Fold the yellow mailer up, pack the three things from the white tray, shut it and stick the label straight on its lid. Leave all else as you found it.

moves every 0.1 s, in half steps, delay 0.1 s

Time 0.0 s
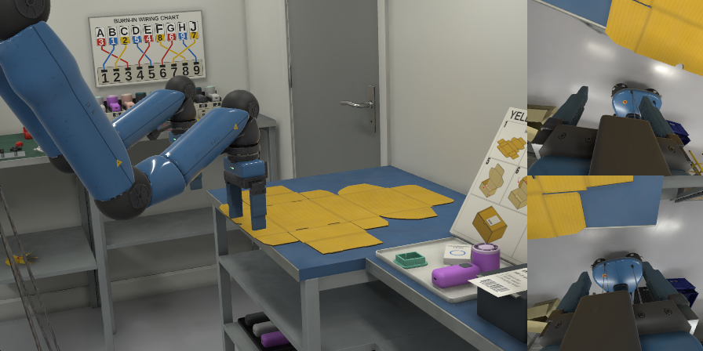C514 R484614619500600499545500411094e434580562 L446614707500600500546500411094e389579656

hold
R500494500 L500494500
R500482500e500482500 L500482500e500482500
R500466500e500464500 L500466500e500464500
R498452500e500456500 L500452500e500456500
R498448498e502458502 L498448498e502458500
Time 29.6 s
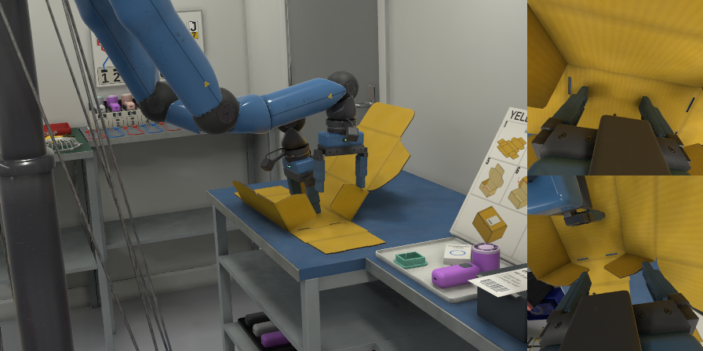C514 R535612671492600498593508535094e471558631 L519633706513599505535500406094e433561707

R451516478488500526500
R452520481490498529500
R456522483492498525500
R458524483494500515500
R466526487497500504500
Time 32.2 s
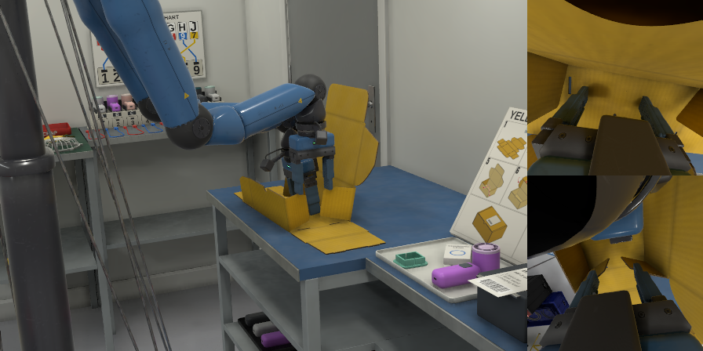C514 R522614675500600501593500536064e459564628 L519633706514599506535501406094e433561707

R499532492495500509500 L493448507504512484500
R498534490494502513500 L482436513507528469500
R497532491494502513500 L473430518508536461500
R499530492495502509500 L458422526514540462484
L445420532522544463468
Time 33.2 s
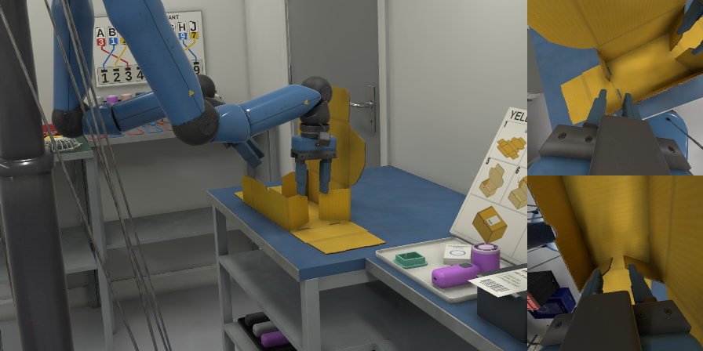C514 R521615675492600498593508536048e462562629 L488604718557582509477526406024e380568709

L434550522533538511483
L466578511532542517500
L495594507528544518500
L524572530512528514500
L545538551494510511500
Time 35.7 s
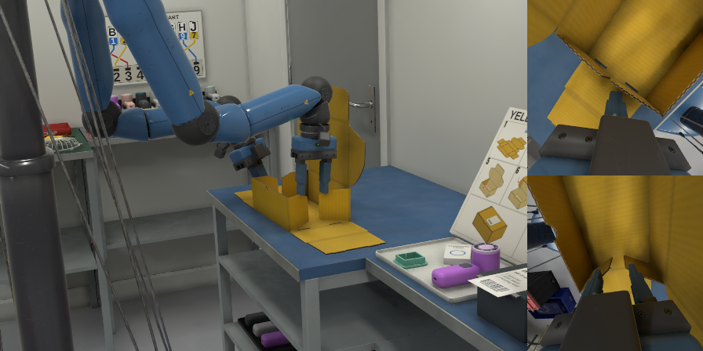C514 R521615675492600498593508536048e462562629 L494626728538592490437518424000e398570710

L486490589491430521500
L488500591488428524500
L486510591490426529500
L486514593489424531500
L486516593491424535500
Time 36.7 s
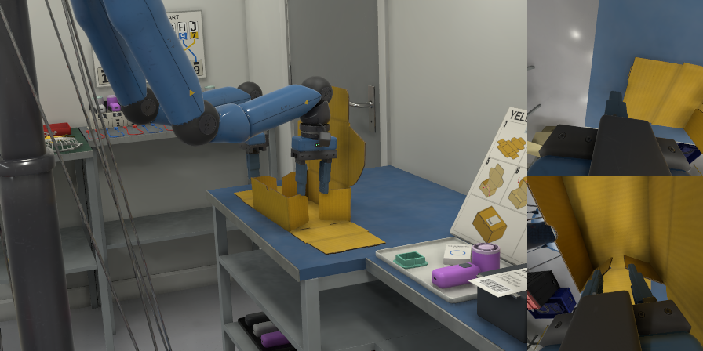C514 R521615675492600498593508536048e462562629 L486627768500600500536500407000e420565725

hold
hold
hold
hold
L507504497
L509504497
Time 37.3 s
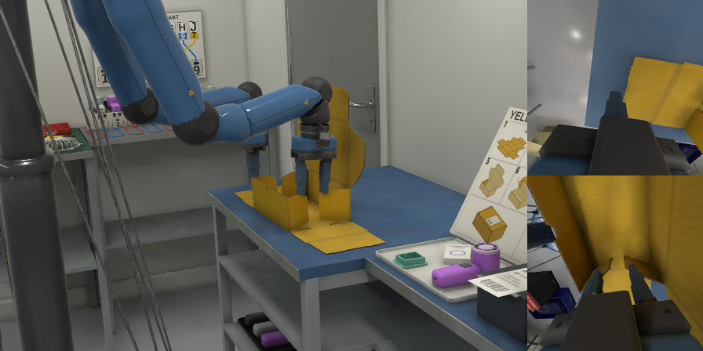C514 R521615675492600498593508536048e462562629 L486627768500600500536500407000e419565725

hold
L508502499
hold
hold
L506520499
L506538499
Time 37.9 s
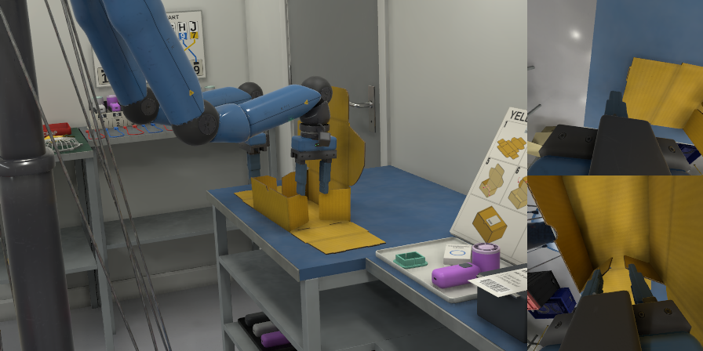C514 R521615675492600498593508536048e462562629 L487628767500600500536500407000e420565725

L507538497
L507528493
L510516487
L511506483
L510506485
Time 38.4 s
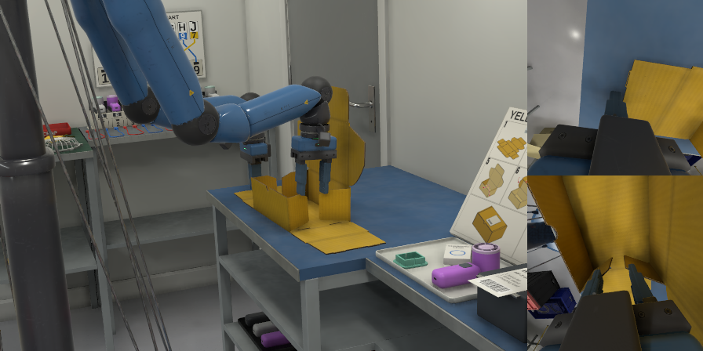C514 R521615675492600498593508536048e462562629 L487634766500600500536500407000e421565725

L508506487498498500500
L507500491492498499500
L507494491483500495500
L508486489471502490500
L510482487464502486500
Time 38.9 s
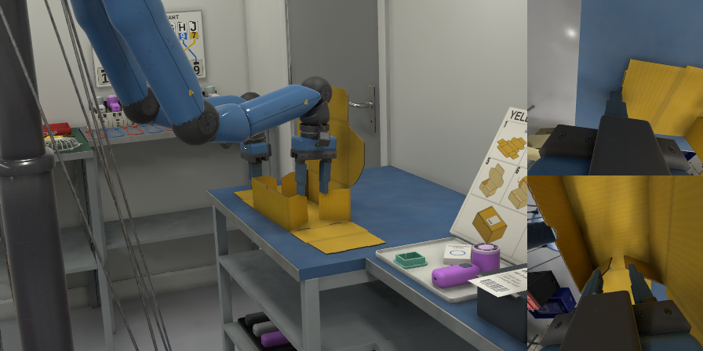C514 R521615675492600498593508536048e462563629 L488633765503600492536492407000e420565726

L511476483460500484500
L513472482456500483500
L514472474452500483500
L517470466452500483500
L519472458458500483500
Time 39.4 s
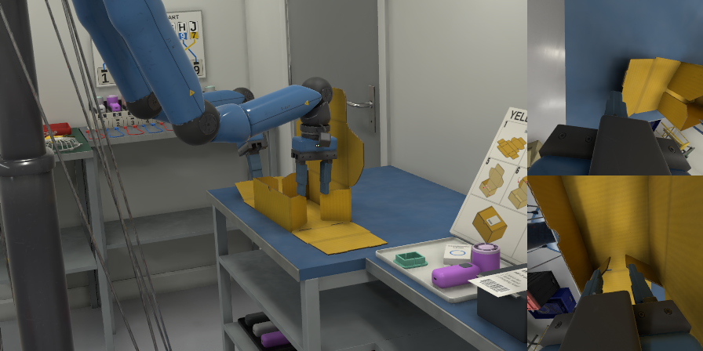C514 R521616675492600498593508536049e462562629 L489627762516589458533455417000e422563733

L521476455466500487500
R502522490 L522488451473500490500
L522502451484500496500
L519516467502500502500
L514534476519500509500
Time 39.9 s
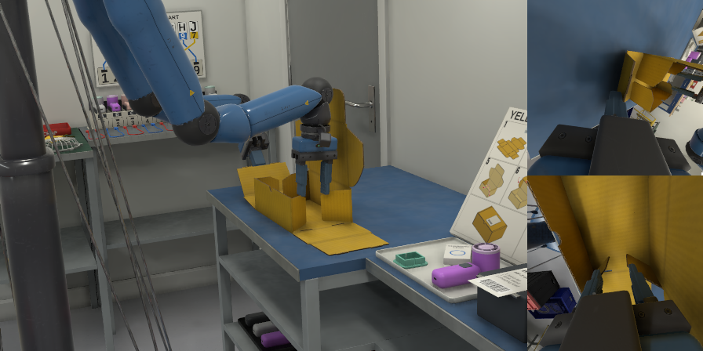C514 R522616675492600498593508535049e462562629 L494622750525573436527431432000e422562734

L511548479540500516500
L508548487556500521500
L505538493557500521500
L507526495550500520500
L509516493530500513500
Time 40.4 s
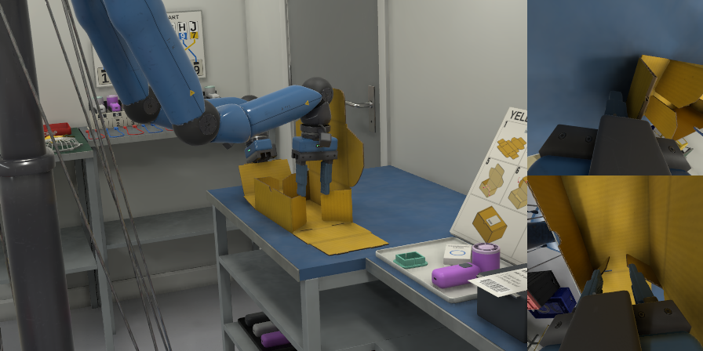C514 R522616675492600498593508535049e462562629 L495633746511595471534469411000e421565723

L509506491514500504500
L507500495
L507496497
L505492497498500500500
L505488497492500499500
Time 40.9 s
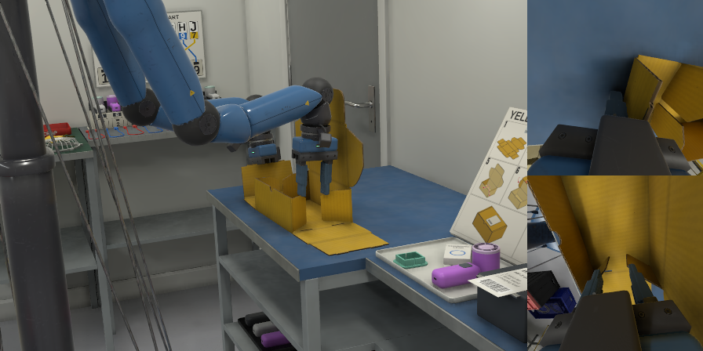C514 R522616675492600498593508535049e462562629 L496633745508598480535479409000e420565722

L507484495486500496500
L507480493481500493500
L510476489473500490500
L510472485466500487500
L511470483464498482500
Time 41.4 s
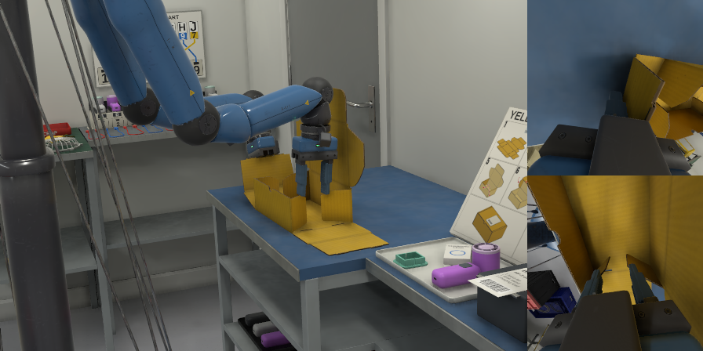C514 R522616674492600497593509535050e462562629 L497627743515591462533459415000e420565725

L513468480469496481516
L514468474471494479500
L515466470473492480536
L514468474478492483500
L511470479484494487540
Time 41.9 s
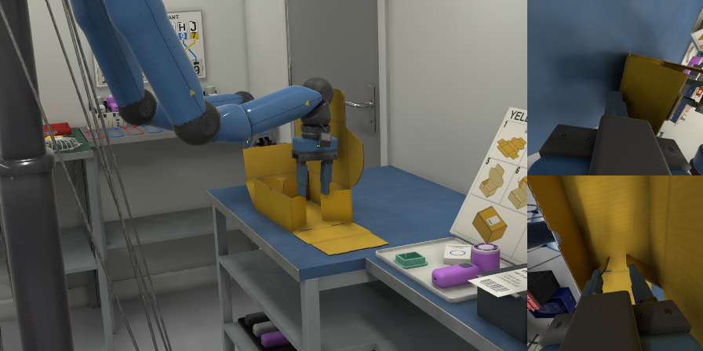C514 R522616675492600497593509535049e462562629 L499619737531574441527433430000e417566725

L511470479487494490540
L514474474487496492536
L517482466489498494500
L520490461493498495500
L521498457504498501500
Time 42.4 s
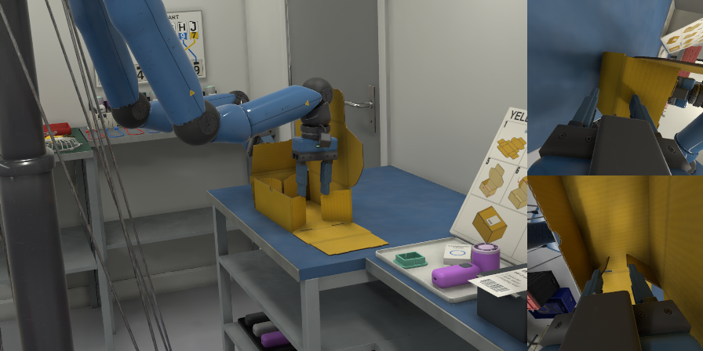C514 R522616675492600498593508536049e462562629 L502611729542562434523422441058e413567722

L519508456517498507500
L519516458529500510500
L517522466532500513500
L511516479521500509500
hold
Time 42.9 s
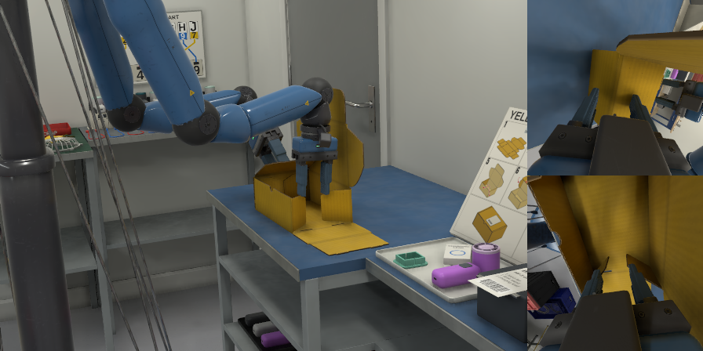C514 R522616675492600498593508536049e462562629 L506613719538576447528436429058e412568717

L504506499
hold
hold
R505522483
R508522475
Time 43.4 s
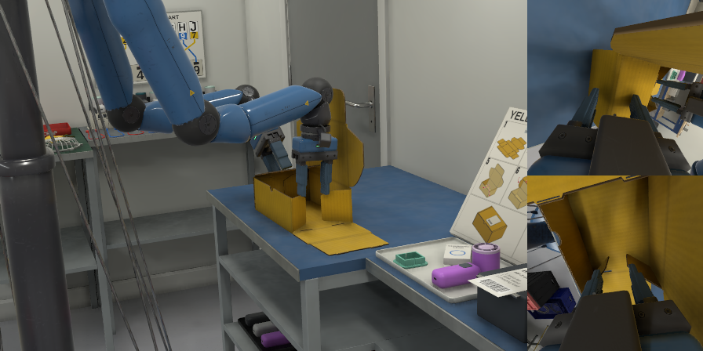C514 R522616675492600498593508536049e462563629 L506613718537577449528438427058e412568717

R506524477
R505526483
hold
hold
hold
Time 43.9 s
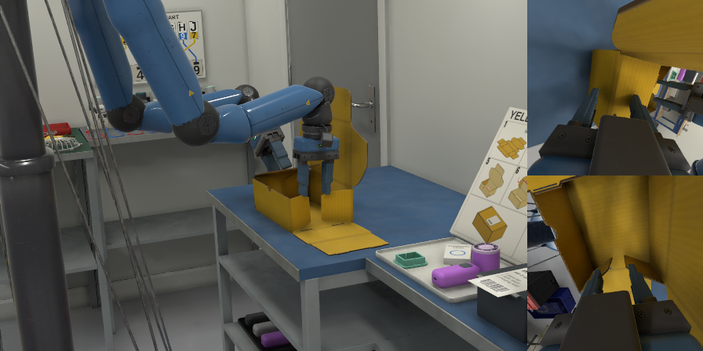C514 R522615673492600498593508536048e462563629 L506613718537577449528438427058e412568717

L511520479524500512507
L518534464545502523497
L516534472540502518500
L510534487528500512490
L513538496523500510490
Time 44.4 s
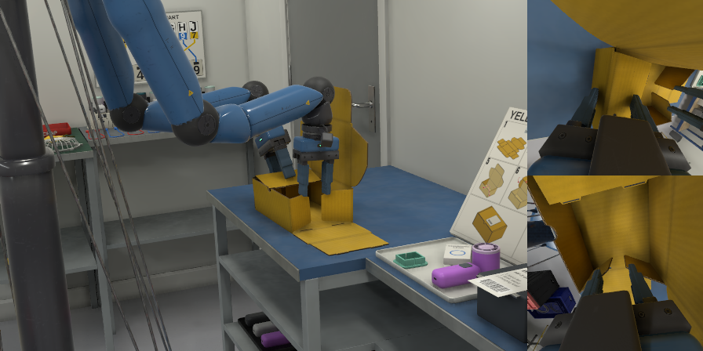C514 R522615673492600498593508536048e462563629 L507617715528591469533460415059e414568714

L518540499521500507490
L522538503521500505484
L519532509526498504500
L520534513535496495500
L521536509538498488490
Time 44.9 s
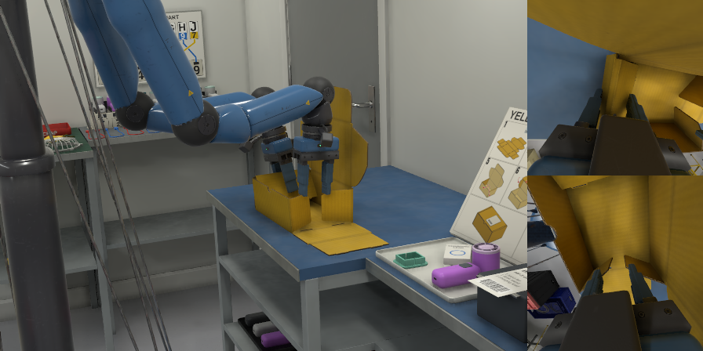C514 R522615673492600498593508535049e462563628 L509624717521598493536485408038e418567712

L513524510527500484465
L509518507510500485500
L507514505
L505514507503498496500
L505514507
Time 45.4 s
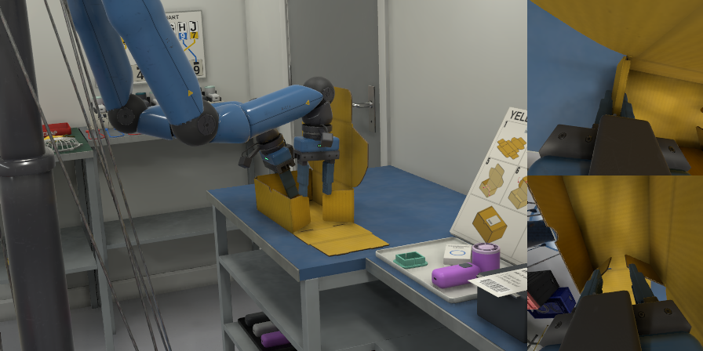C514 R523615672493600498593508535049e462563628 L511628721531594512536500407014e413568710

hold
hold
hold
L503524505500498500500
L503534505500498500509
